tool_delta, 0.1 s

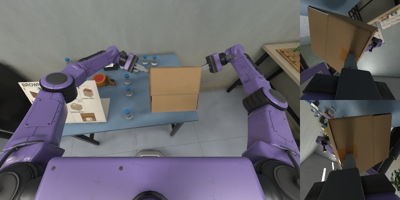R 266 477 462, -90 35 -27, 44 67 -60, 0. L -20 477 464, 90 25 -35, 43 -56 71, 0. Base. Head 0 60. Camera 758, 0 87 50, 100 0 0

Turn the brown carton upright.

R513503503522489530500 L513501506477488471500 B500500500
